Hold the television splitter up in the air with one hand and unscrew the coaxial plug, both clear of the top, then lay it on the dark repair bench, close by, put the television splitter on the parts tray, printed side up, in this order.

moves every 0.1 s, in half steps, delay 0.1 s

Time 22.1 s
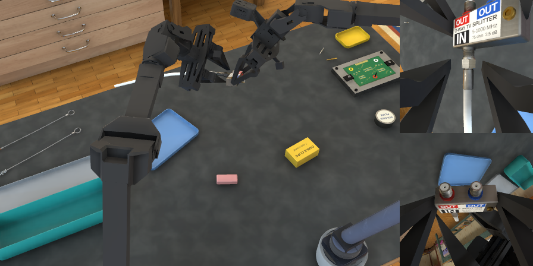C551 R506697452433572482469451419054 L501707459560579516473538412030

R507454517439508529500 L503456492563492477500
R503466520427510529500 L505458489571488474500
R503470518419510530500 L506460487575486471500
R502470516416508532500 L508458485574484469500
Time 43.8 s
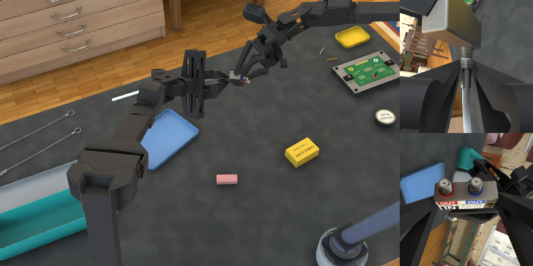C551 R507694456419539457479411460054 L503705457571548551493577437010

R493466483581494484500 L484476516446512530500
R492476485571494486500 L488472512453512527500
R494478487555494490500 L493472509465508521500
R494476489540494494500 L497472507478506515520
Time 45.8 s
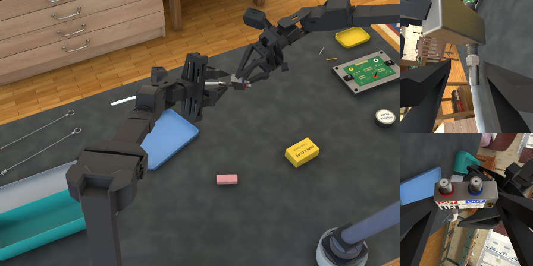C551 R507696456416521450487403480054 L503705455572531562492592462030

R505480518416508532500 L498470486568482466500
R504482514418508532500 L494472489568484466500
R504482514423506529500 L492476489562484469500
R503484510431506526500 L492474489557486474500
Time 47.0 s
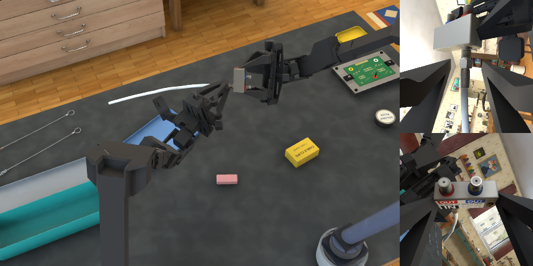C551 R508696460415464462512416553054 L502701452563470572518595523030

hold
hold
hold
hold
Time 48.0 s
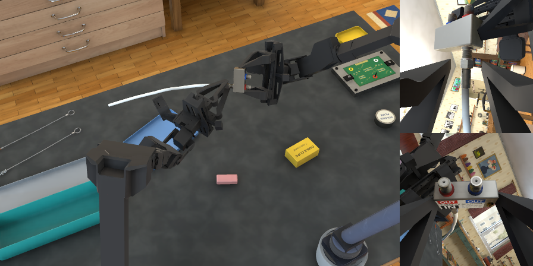C551 R508697460415463463512416553054 L502701452563470572519595524027

hold
hold
hold
hold
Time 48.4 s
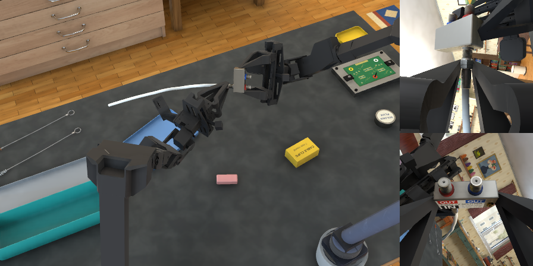C551 R508697460415463463512416554054 L502701452563470572519595524010

L504478501506500499500
R501466496509498507500 L504474499502502500500
R500448500519500507500 L502470498494504503500
R500440498537498503500 L503466504481506507500
R497432494554498498500 L503456510469508510500
R499432492570498492500 L506456513458510516500
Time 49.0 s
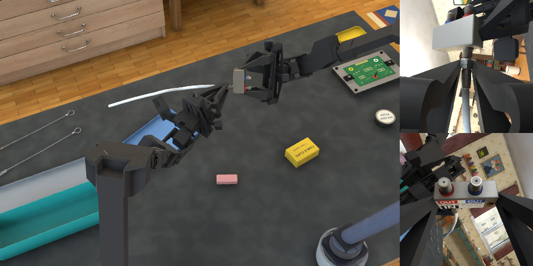C551 R508697460414470459509412546054 L502702452565478573517597515010

R497436490579498487500 L507462519448512520500
R496438486583496484500 L505464520443512524500
R495442479584494482500 L501466520441512527500
R495444477587494484500 L499476520441512529500
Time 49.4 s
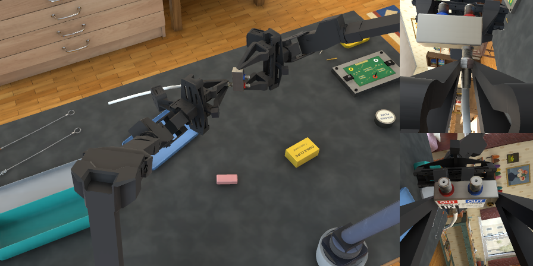C551 R507695459413499451496401509054 L502703455571510570509597478010

R495446477589494483500 L495488523442512531500
R494448475589494483500 L491488521442514533500
R494450475589494483500 L487486522442514533500
R496454474589494483500 L484484518440514535500
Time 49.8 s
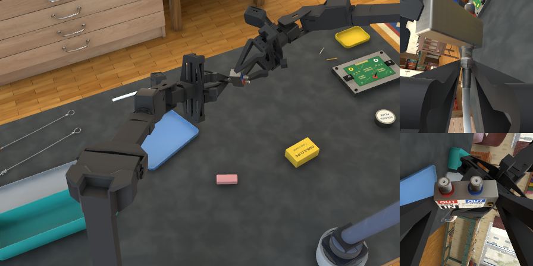C551 R507694458417534455481408466054 L503705457572543555495581441010

R496452474589494483500 L482480517440514535500
R495460477583494484500 L486476514446512532500
R493472479573492486500 L489474510453512527500
R493474481557492490500 L493472507465510521500
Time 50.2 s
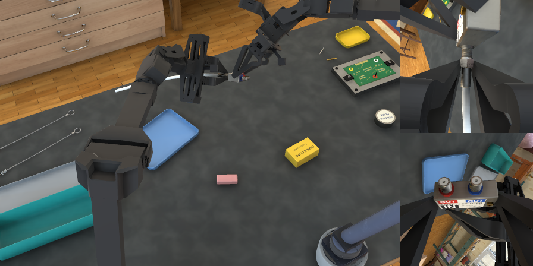C551 R506695456424559472470431434054 L501706459566568532481556419010

R494472485542494494500 L496472503476508516520
R492472487
L500476502497502505500
hold
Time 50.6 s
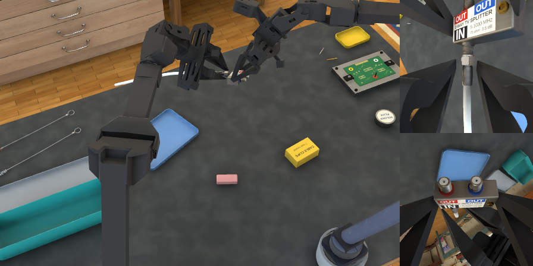C551 R506696454431571486468453418054 L500705459560579514472537411029

hold
R498466500497500508500 L504470499512500496500
R504460501490500514500 L502464498521498493500
R505458505473502520500 L503462495535498487500
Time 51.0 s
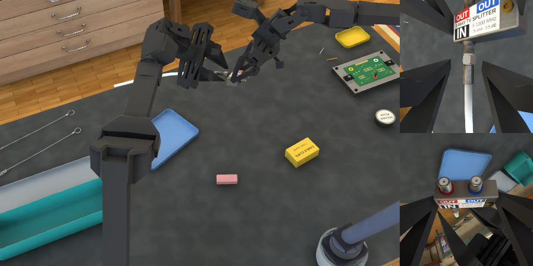C551 R506695453431571486468453418054 L499706459559579514472536411030

R508458513455504525500 L505452493552494480500
R507460521437508527500 L507452493565492475500
R505470523425510529500 L509456491573488471500
R505474521419510530500 L508456489575486471500
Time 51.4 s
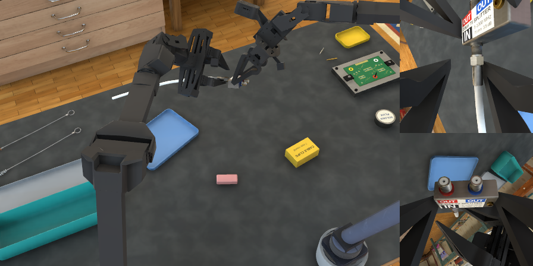C551 R506696453427562473472436428054 L501706458565571528475555420030

R505476518416510532500 L510456486574484469500
R505480518413508531500 L510456482574484469500
R505480518414508533500 L509454480572484467500
R503480520414510533500 L507464481568484466500
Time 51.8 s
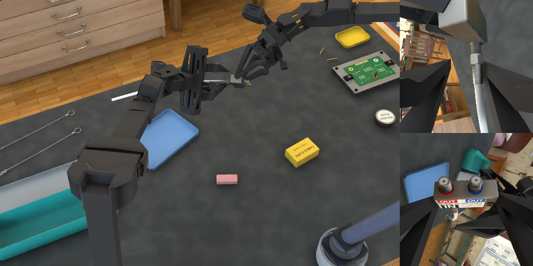C551 R507696456418531453483407469054 L502705456572540557489587452030

R503480520416510532500 L504472483566482466500
R503482518416510532500 L500474486568482466500
R504482514416508532500 L498476486568482466500
R504484512421506529500 L494480487564484469500
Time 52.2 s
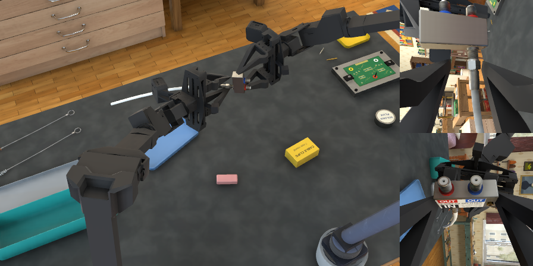C551 R507696457414500450495400508054 L503703454571510569502599483030

R503486510431506528500 L492476487559486473500
R502486502447504522500 L495474491548490479500
R502486498462502518500 L497470494536494485500
R502484498476502514500 L500474498525496490500
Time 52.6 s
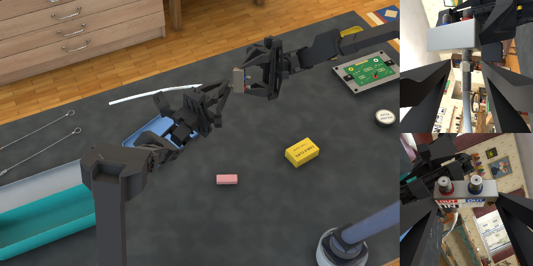C551 R508697459414469460510412547054 L502701452565476572516597518030

L502476500
hold
R501482496
L504478501508500497470
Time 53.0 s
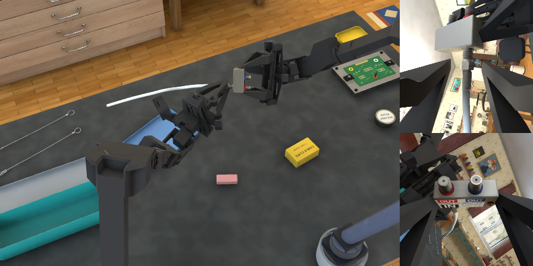C551 R508697460415463463513416553054 L502701452563471572518596523030

hold
R501482494501498504500
hold
hold
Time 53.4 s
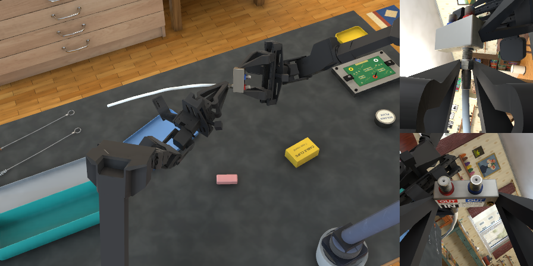C551 R508697460415463463513417554054 L501701452563470572519595524011

hold
hold
R501466494509498505500 L504472499502502500500
R503450495519498507500 L502468498494504501500
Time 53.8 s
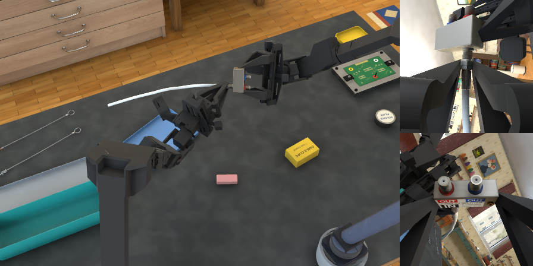C551 R508697460415463463513417554054 L501701452563470572519595524010

R501440494537498503500 L503462504481508507500
R501430492554498498500 L503452510471510510500
R499432490569498490500 L506454513458510516500
R499436490579498487500 L507460517450510519500
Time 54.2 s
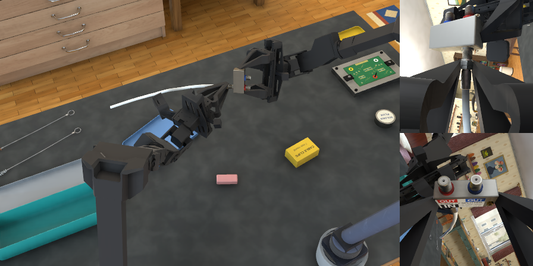C551 R508697460414472458509410543054 L502702452566481573517598511010

R496440484583496484500 L505464520445510524500
R495442480584496482500 L503466520443512526500
R495444479586494482500 L499476520441512529500
R497444476588494481500 L495486523440512531500
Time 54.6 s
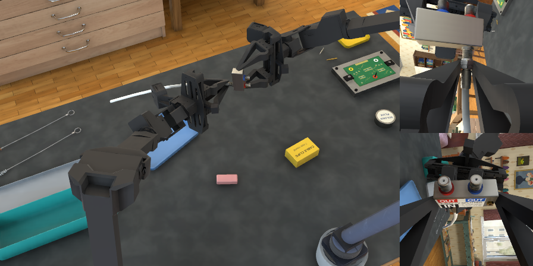C551 R507695459413508451492400499054 L503704455571519567506594468010

R496446474589494483500 L491486521442514533500
R495448477589494483500 L487484522442514534500
R494454475589494483500 L483486521442514534500
R494454475589494483500 L482480517440514535500
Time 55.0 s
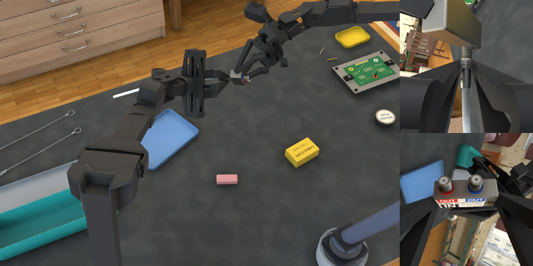C551 R507694457418541460477413456054 L503705457571551548491575434010

R493462477583494484500 L484478514446512530500
R491472479573492486500 L487474510451512527500
R492474483557492490500 L491474507465508521500
R492474487542494494500 L495474505476506516520
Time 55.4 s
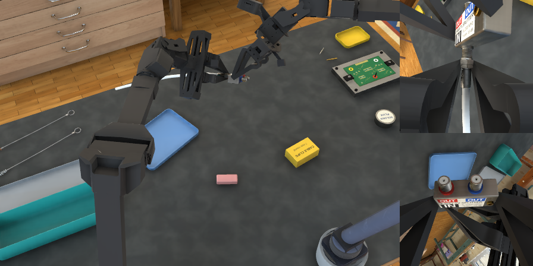C551 R506695455427565480468441425054 L501705459564574523477546415010

L498478502487504510500
hold
R493472497
hold
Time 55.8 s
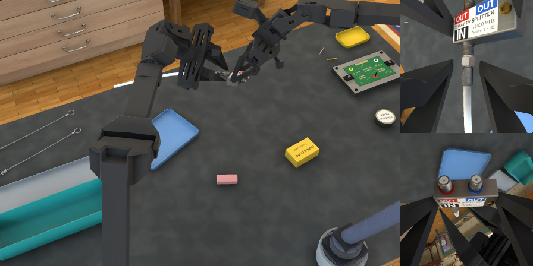C551 R506696454431571487468453418054 L500705459559579514473536411030

R498466498497500510500 L504470501512500496500
R504458501490500514500 L502462498521500493500
R507456505473502520500 L503462495535498487500
R510456513455504525500 L505452491552494480500
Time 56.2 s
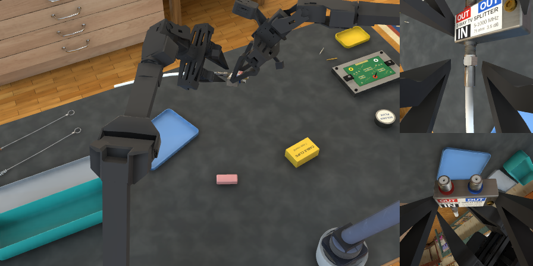C551 R506696453430570484469451419054 L500707459560579515472538412030

R509458521437508527500 L507452491565490475500
R507468523425510529500 L507456491573488471500
R505472520419510530500 L508458489575486471500
R505474518416510532500 L508458487575484471500
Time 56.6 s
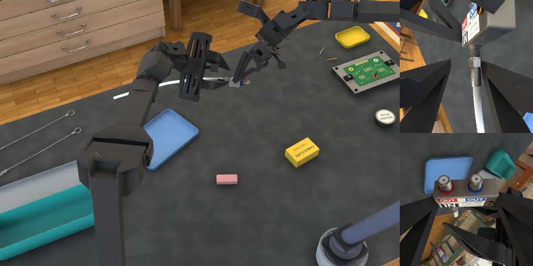C551 R507696455423554466475425439054 L502705457568562539479567429030

R502480516416508532500 L510456482574484469500
R503480518414508533500 L509456480572484467500
R503480520414510533500 L507464481570484466500
R503480522414510533500 L502474484566482466500
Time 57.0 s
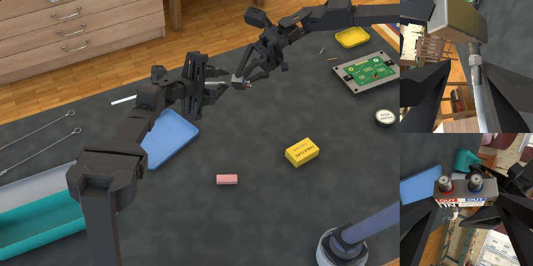C551 R507696456416522451487403479054 L503704455572532561492592461030

R503482518416510532500 L498474486568482466500
R502484514416508532500 L494478489568484466500
R504484512421506529500 L494478489564484469500
R503486508431506528500 L492476487559486473500
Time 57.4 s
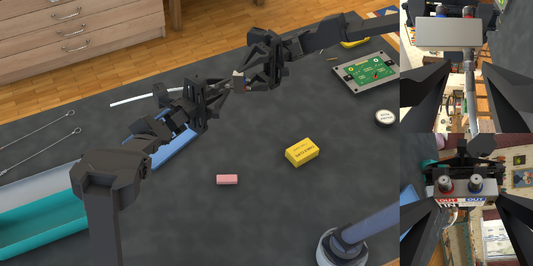C551 R508696459413487453501403525054 L503703453570497572508600497030

R504484501447504522500 L495472491548490479500
R504484497462502518500 L499470494536494485500
R504482497475500512500 L500474498525496488500
L502476500
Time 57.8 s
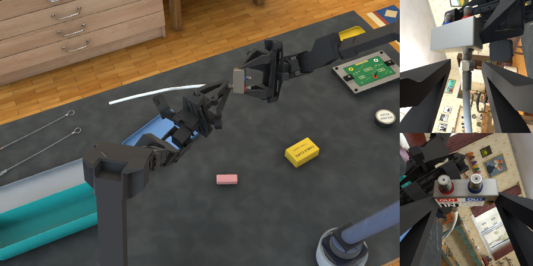C551 R508697460414466462511414550054 L502701452564473572517596521030

hold
hold
L504478501508500499470
hold
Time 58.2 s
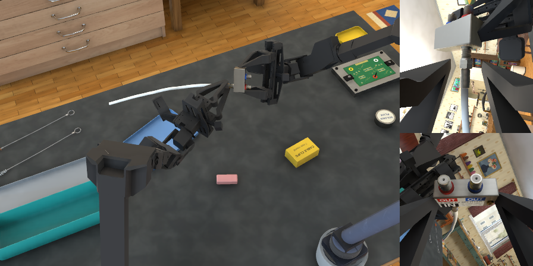C551 R508697460414464463512416554054 L502701452563470572519595523030

hold
hold
hold
hold
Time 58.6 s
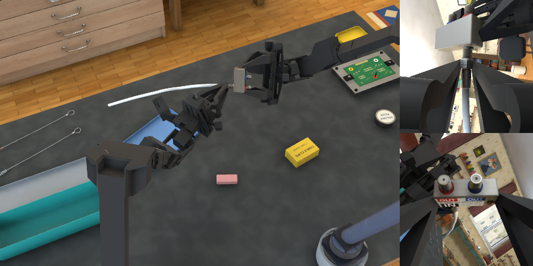C551 R508697460414464463512416554054 L502701451563470572519595524010

hold
R501470496507500507500 L504474501502502500500
R502450498517500508500 L502470500496504501500
R499442496533500505500 L503466504482506505500
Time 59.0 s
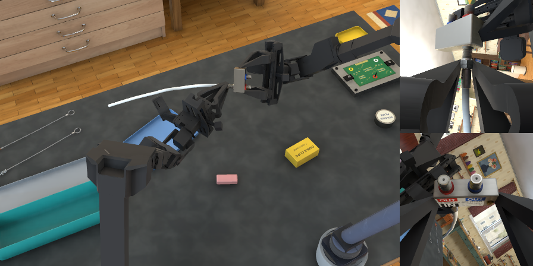C551 R508697460414464463512416554054 L502701452563470572519595524010

R499434494550498499500 L503454510473508510500
R497430490566498495500 L506452513460510516500
R497434490577496487500 L507458517450512519500
R496438484583496484500 L505462520445512522500
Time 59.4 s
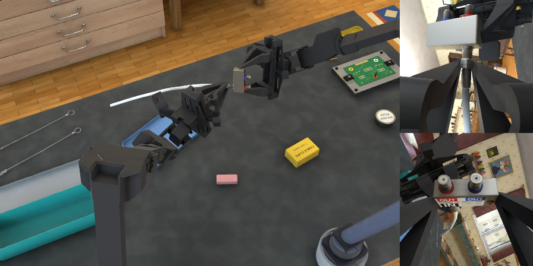C551 R508696460413477457506407537054 L502702453567486573515599505010

R495440479586494482500 L503464518443512526500
R495444477587494484500 L501472518441512529500
R494444475589494483500 L497482521442512531500
R494446475589494483500 L493486521442512533500
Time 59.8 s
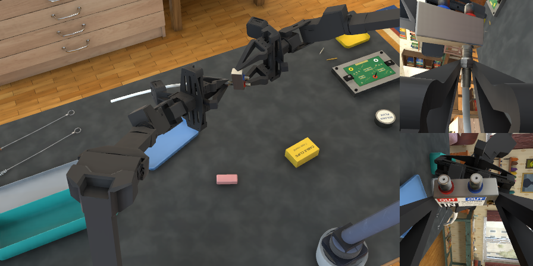C551 R507695459414515452489401490054 L503704455572526564503591460010

R494446473589494483500 L489482520442514533500
R494452473589494483500 L487484520440514533500
R494454473589494483500 L482480519440514533500
R492462475583494484500 L486476514444514532500
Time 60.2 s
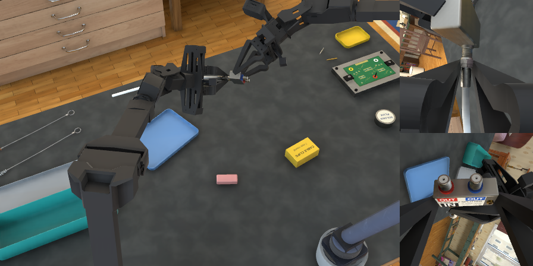C551 R506694457420547464475418449054 L502705458570557543488569429010

R491472477575492485500 L490474512452512529500
R491476481561492487500 L493472507463510521500
R492476485545494492500 L497472505474508516500
R492476487528496498500 L500476502485506510500
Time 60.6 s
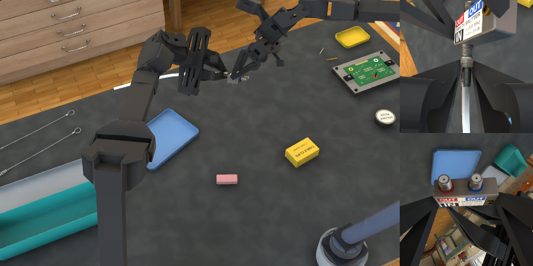C551 R506695455428567483468446422054 L500705459562576520476542413010

hold
hold
hold
L502470500506500497500
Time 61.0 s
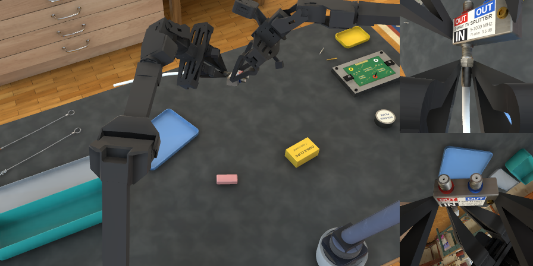C551 R506696454430571488467453418054 L500705459559579513473536411010

hold
hold
hold
L502470502508500497520
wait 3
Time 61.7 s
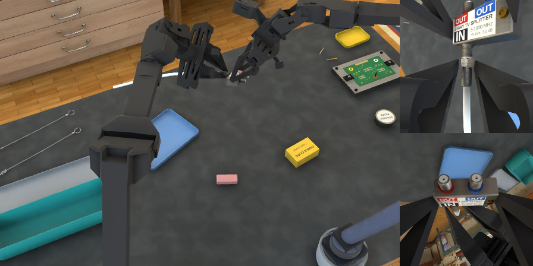C551 R506696454430571488467454418054 L500705459560579513473536411025

hold
R499464496495500511500 L500466498514500496500
R504456499488500514500 L500462498521500493500
R507454503471500520500 L501458496536496487500
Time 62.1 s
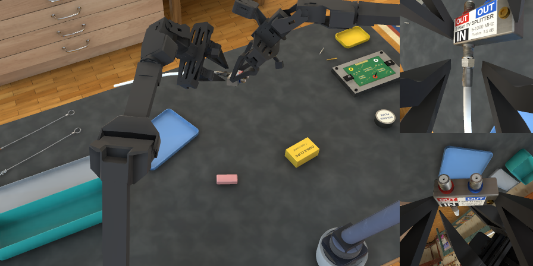C551 R505696454430570487468453418054 L500705459560579514473536411030

R510454513455504525500 L503452495552494480500
R509460521437508527500 L505454493565490477500
R505472521425510529500 L507458491573488473500
R505474518417508530500 L508458487577486471500
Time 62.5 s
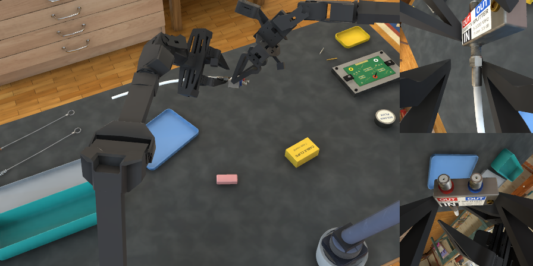C551 R506696454426562473472435429054 L501706458565570529476555420030

R502478516416508532500 L510460482574484469500
R503482518413508531500 L510458482574484467500
R503480518414510533500 L509456480572484467500
R503478518414510533500 L508464483570484466500
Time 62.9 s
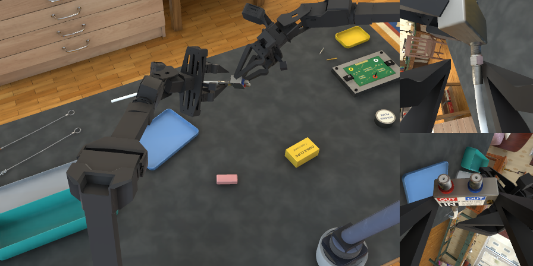C551 R507696456418534455482409464054 L502705456571544555487585449030

R503480518414510533500 L502474486566482466500
R502482516416508532500 L498474486568482466500
R504484514418508532500 L494478487566482466500
R504484512423508529500 L494478487563484471500
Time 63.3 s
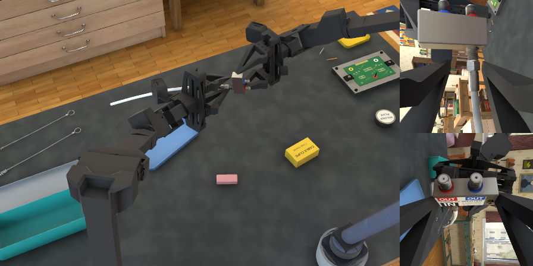C551 R507696458413495451498401515054 L503703453571505571504599489030

R503484510431506526500 L494476487557486474500
R502484502447504522500 L494474489548490479500
R502484498462502518500 L497472492536494485500
L499476496525496490500
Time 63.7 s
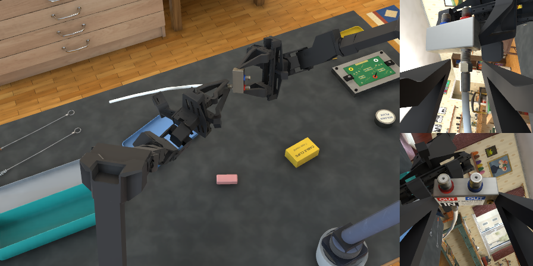C551 R508697460413469461510413548054 L502701452564475572516597518030

hold
R502482498495500507500
L504480499
hold
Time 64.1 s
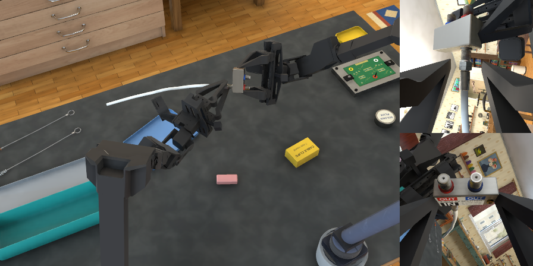C551 R508697460414464464512416553054 L501701451563470572519595524030

hold
hold
hold
hold
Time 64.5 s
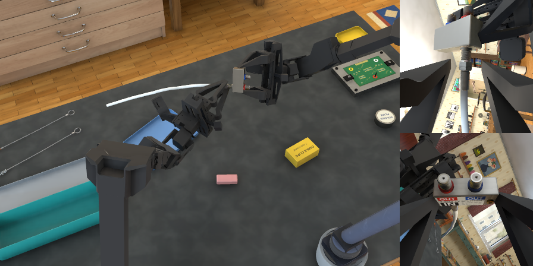C551 R508697460414464464513416553054 L501701451563470572519595524030

hold
hold
hold
hold
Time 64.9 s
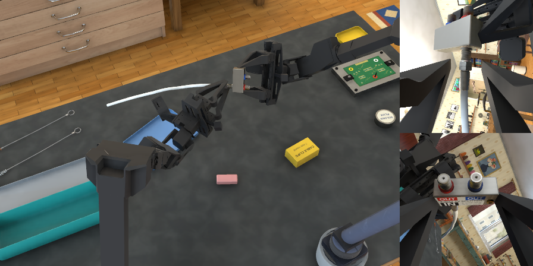C551 R508697460414464464513416553054 L501701451563470572519595524030

hold
L504480499506502497470
hold
hold
hold
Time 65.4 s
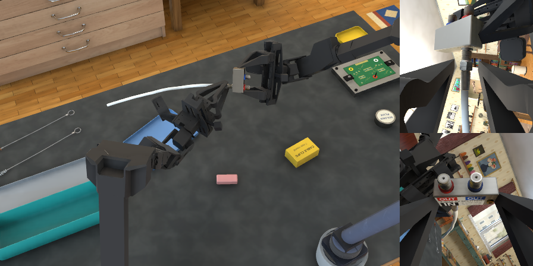C551 R508697460414464464513416553054 L501701451563469572519595524014

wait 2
L502482502504500499500
R501468496507500505500 L502478500500502500500
R504448497517500508500 L500474498494504501500
R502438498535498503500 L500468502481506507500
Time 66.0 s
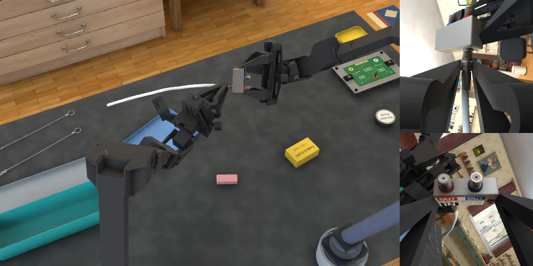C551 R508697460414465464512416553054 L501701451563470572519596523010

R501430494552498499500 L503456508471508510500
R499428492568498492500 L504456514458510516500
R499434492577498487500 L505462518448510520500
R498438488583496484500 L505466521443512524500
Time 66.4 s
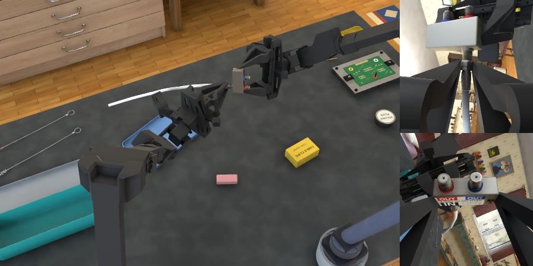C551 R507696460412482456504405531054 L502702453568491573514599499010

R497440482585494484500 L503466522441510527500
R497442478587494484500 L501476522441512529500
R497442476589494483500 L495486523442512531500
R494444475589494483500 L491486521442512533500
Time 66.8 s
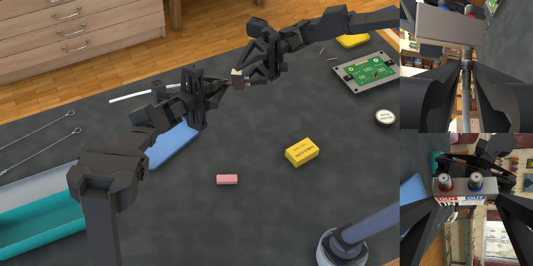C551 R507695459413515452489401489054 L503704455572527564503591459010

R495446477589494483500 L485486522442514534500
R494452475589494483500 L483486521440514535500
R494452475589494483500 L480482519440514533500
R493460477583494484500 L484478514446512532500
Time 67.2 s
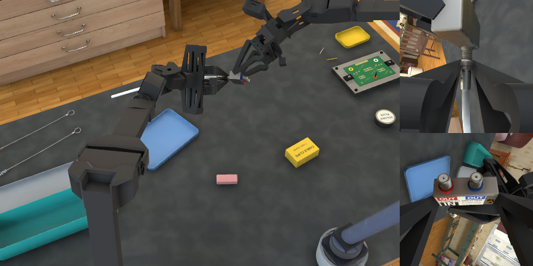C551 R506694457420548464475419448054 L502705457570558542487568428010

R491470479575494485500 L488474512451512527500
R492472483559494490500 L491470509463510521500
R492472487544494494500 L497470505476508516500
R494470489 L495474505487504510500
